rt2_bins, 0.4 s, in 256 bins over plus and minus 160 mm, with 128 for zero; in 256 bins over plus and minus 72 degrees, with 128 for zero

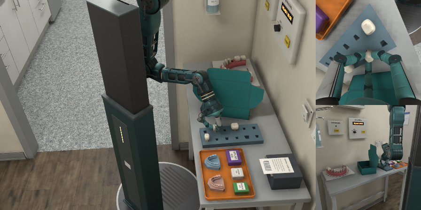R 153 -275 55, 13 -11 -99, 34 94 -5, 17, tips 0 -17 151, 15 8 152, -15 9 152. Base. Camera -745 -1003 1135, 48 61 -63, 74 -67 -7

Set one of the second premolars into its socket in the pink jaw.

0 128 128 134 128 128 128 251 128 128 128 128 128 128 128 128 128 128 128 128
